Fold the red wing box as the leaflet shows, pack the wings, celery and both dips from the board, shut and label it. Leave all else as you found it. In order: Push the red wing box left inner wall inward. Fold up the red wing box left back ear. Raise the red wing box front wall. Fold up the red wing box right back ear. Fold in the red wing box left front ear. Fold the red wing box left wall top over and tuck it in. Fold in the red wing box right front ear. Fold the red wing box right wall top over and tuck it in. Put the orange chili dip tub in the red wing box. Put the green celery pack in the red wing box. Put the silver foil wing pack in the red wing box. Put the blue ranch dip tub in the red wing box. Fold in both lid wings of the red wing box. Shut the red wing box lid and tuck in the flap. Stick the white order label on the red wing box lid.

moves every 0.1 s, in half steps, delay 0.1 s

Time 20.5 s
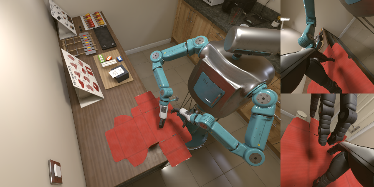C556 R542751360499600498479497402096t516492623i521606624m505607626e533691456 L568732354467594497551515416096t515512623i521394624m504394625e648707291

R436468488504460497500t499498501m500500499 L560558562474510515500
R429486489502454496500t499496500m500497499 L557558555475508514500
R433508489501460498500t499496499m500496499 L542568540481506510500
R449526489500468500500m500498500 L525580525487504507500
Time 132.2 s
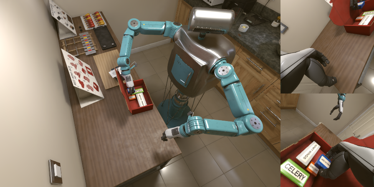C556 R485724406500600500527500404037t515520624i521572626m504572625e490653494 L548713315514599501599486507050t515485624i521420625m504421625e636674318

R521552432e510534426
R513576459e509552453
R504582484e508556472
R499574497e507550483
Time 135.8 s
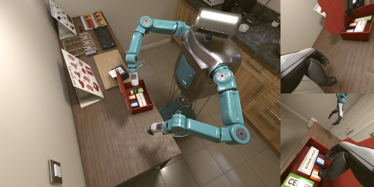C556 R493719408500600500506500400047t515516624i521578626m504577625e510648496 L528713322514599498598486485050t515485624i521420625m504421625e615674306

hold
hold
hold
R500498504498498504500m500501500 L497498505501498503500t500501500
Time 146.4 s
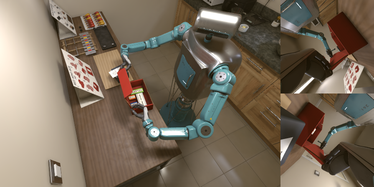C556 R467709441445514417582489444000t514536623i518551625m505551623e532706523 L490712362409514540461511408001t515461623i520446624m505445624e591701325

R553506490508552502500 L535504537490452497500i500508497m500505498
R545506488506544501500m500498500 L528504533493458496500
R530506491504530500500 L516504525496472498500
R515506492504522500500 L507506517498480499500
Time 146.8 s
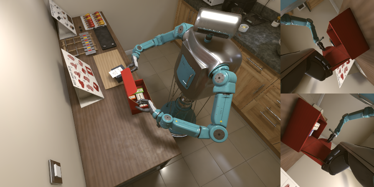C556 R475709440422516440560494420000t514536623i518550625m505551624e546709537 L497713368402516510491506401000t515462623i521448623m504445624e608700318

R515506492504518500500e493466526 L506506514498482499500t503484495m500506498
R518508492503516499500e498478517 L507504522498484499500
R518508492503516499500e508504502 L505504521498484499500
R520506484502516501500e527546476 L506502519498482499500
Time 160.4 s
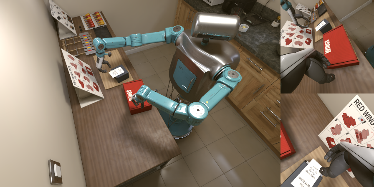C556 R435711450541587528430550449029t515524624i521569625m504569625e493671485 L501716370518597482568474431030t515476625i521431625m504431625e569661327

R492538502
hold
hold
hold
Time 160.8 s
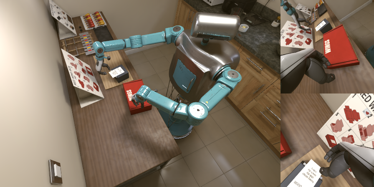C556 R434718450541587529429550450029t515524624i521569625m504569625e493672481 L501716370518597482568474431030t515476625i521431625m504431625e569661327

R509518505500502500500
R519536508
R520544509
R519542508
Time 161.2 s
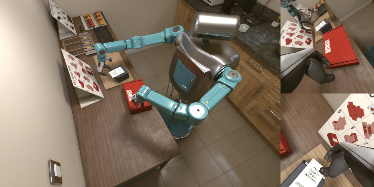C556 R436723451541587529429550451029t515524624i521569625m504569625e494676484 L501716370518597482568474431030t515476625i521431625m504431625e569661327

R519542508
R517538511
R518524512
R518510512t500503500i500498500m500497500
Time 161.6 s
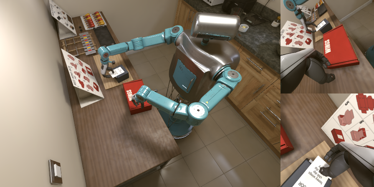C556 R440731453541587529429550451029t515524624i521569625m504569625e496683490 L501716370518597482568474431030t515476625i521431625m504431625e569661327

R510504507t500505500i500496500m500495500
Rt500505500i500496500m500495500
R498500499t500504500i500496500m500495500
Rt500504500i500496500m500495500
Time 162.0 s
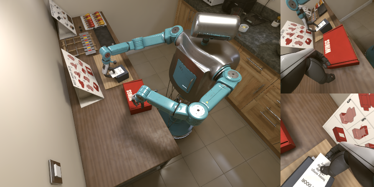C556 R442732455541587528429550451020t515529624i521565625m504564625e497685493 L501716370518597482568474431030t515476625i521431625m504431625e569661327

R498496499i500496500m500495500
R498494499t500504500i500495500m500495500
R498494499t500504500i500495500m500495500
R498494499t500504500i500495500m500495500
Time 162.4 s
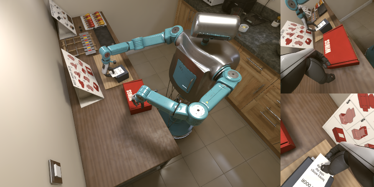C556 R442731454541587529429550451010t515533624i521560625m504558625e497685493 L501716370518597482568474431030t515476625i521431625m504431625e569661327

R498494499t500504500i500495500m500495500
R498494499t500504500i500495500m500495500
Rt500499500i500495500
R502496501t500504499i500498499m500499499
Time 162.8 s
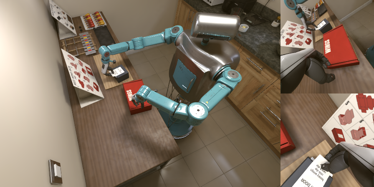C556 R441730454541587529429550451002t515536625i521554626m504552626e497684493 L501716370518597482568474431030t515476625i521431625m504431625e569661327

R511480506t501512496i500494497m500497498
R520460513t502520493i499492496m500496497
R526450519t502518493i499491496m501494497
R530450520i499491496m501493497
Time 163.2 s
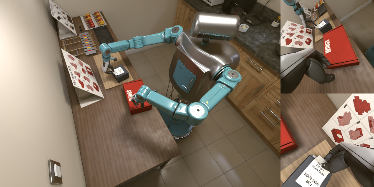C556 R444724456541587528429550451000t515540623i520551624m504551625e497684496 L501716370518597482568474431030t515476625i521431625m504431625e569661327

R530452520i500490496
R531450519e504484536
R538436514500502500500e502472539
R550426504500504500500e501458541
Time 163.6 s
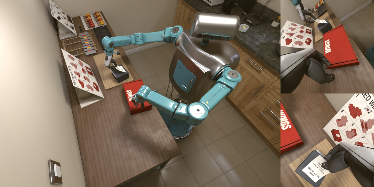C556 R451713460541587528429550451000t516540624i521551624m505550625e498682504 L501717370518597482568474431030t515476625i521431625m504431625e569662327

R560442473501510498500e498458524
R564466439499514497500e493466501
R566482419499516497500e488466484
R564490414500518500500e485464476
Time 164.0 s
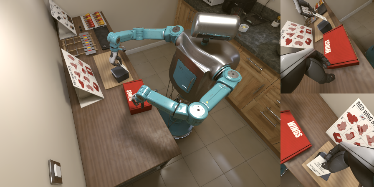C556 R464702452543587525425550456000t516540624i521551624m505550625e498674509 L501716370518597482568474431030t515476625i521431625m504431625e569661327

R564496414500518500500e486472467
R566500415498516499500e486478458
R564506414498514499500e486488450
R561512415498514499500e487490443
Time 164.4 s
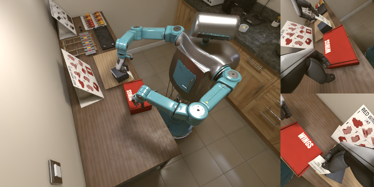C556 R478702434545587520420549466000t516540624i521551624m505550625e495667502 L501716370518597482568474431030t515476625i521431625m504431625e569661327

R558514420498514499500e490490442
R555512427500512500500e493496442
R545512440500510500500e496504448
R536510454500508500500
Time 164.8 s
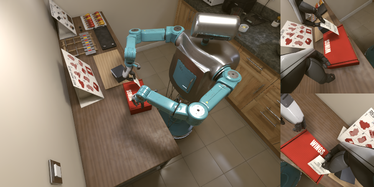C556 R491705417547587516417550473000t516540624i521551624m505550625e492666490 L501717370518597482568474431030t515476625i521431625m504431625e569661327

R520506475
R506502492498502499500
hold
hold
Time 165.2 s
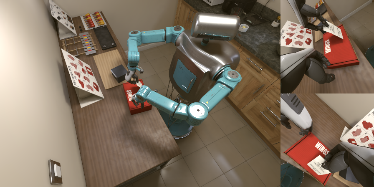C556 R494705412548587514417550476000t516540624i522551624m505550625e492666484 L501716370518597482568474431030t515476625i521431625m504431625e569661327

R501518498 L516504538504502505500
R501536498498498499500 L532508576509502509500
R500536500 L540508594510500510500
R498528499 L540508594512500511500
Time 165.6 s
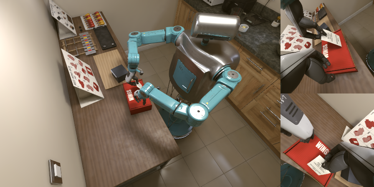C556 R494710412548587514417550474000t516540624i522551624m505550625e493669484 L505718380514598485568480430030t515476625i521431625m504431625e570663326

R487524495 L540508591512500511500e498510504
R477522492 L537508583510500510500e494506508
R474524493 L524506553508500506500
R474526493 L508502520
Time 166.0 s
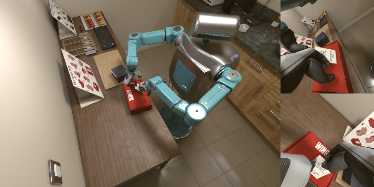C556 R491715411548587514417550474000t516541623i522551625m505551625e493671484 L512719399506600493570490429030t515476625i521431625m504431625e569664327

R477528492
R480530494 L496504503
R484532496 L486520526
R488532498 L474536549
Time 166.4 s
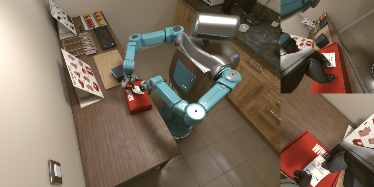C556 R486721410548587514417550474000t516541623i522551625m505551625e493673482 L512720401506600494570491429030t515476625i521431625m504431625e569665328

R492520498 L471542555
L477540542
R500500500 L488536523
L496534507
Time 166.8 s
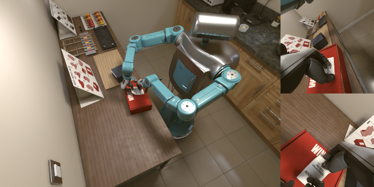C556 R485725409548587513417550474000t516541623i522551625m505551625e494675482 L507729411506600494570491429030t515476625i521431625m504431625e562670337

L497526501
Rt500512495i499493497m500495497 L500516500
Rt500504499i500498499m500498499 L501516498
Rt500499500i500501500m500501500 Li500497501m500498501
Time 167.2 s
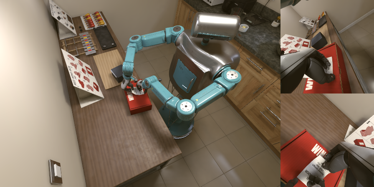C556 R485725409548587513417550474000t516540623i521551625m504551625e494675482 L506732412505600495570493429028t515476625i521433624m504432624e562673339

Rt500499500i500502500m500501500 Lm500497502
Rt500498500i500502500m500502500 Li500495502
Rt500498500i500503500m500502500 Lm500496502
Rt500494500i500507500m500508500 Li500494502m500495502
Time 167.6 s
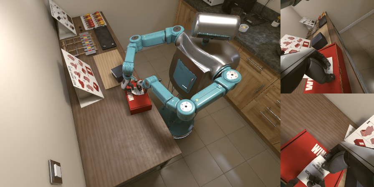C556 R485725409548587513417550474000t516538624i522553624m504553625e494675482 L506732412505600495570493429027t515476625i521434625m504433624e562673339

Rt500490501i500513501m500512500 Li500493502
Rt500492501i500514501 Lm499495502
Ri499512500 Li500492502m499494502
Ri499508500
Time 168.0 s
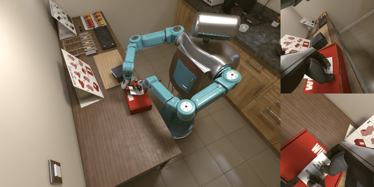C556 R486725410548587514417550474020t516529625i521565625m504565625e494676482 L506732412505600495570493429028t515476625i521433625m504432625e562673339

Li501491501
Rt499499500i500498501
R494500499i501495501 Li501491501m500494502
R490502497i501495500 Li501491501
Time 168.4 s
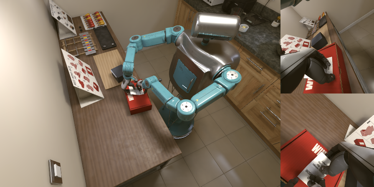C556 R485725409548587513417550474024t515528625i521570626m504565625e494675482 L506732412505600495570493429029t515476625i521433625m504431625e562673339

R487502495m499501500 Li501490502
R486502497
R486502497
R482502495
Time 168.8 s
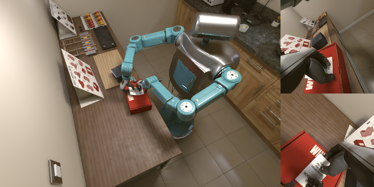C556 R483725409548587513417550474023t515528625i521566625m504566625e494675481 L506732412505600495570493429029t515476625i521432625m504431625e562673339

R474502493m501500500
R470502493 Li500490502
R480500496
R492500498 Lm500494503
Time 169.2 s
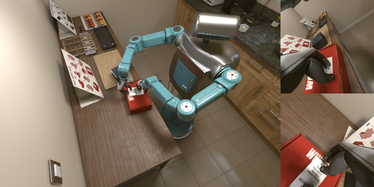C556 R478725407548587513417550474023t515528625i521566625m504566625e494675479 L506731412505600495570493429029t515476625i521432625m504431625e562673339

Li501489502
Li501489501
R496498507t500498500i500502500m500502500
R489476537499496502500t500492500i500508500m500508500
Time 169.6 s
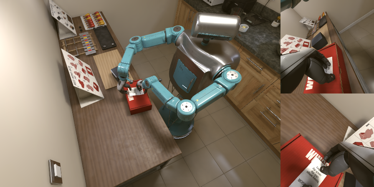C556 R478725407548587514417550474023t515528625i521566625m504566625e494675478 L506731412505600495570493429030t515476625i521431626m504431625e562673339

R482452572497494505500t500487500i500513500m500513500e494472574 Li500490501
R488448595496488512500t500484500i500516500m500515500 L501510498i500491501m500494502
R501458605493482517500m500511500 L501502498
R507462606492480519500 L501488498i500493501e495482502
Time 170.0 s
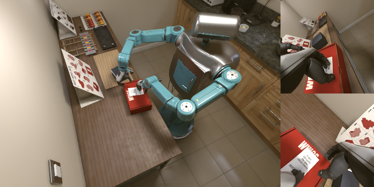C556 R476716423541590514416543468052t515513625i522581626m504581626e493671492 L506731411505600495570493429032t515476625i521427626m504430626e562673338

R509462607492480519500 L492476498i500496500
R509460607492480519500 L462478491i500505499m500501499
R510466600493482517500 L437492482i500508499m500505498
R505480564497490510500 L451512485i500507499
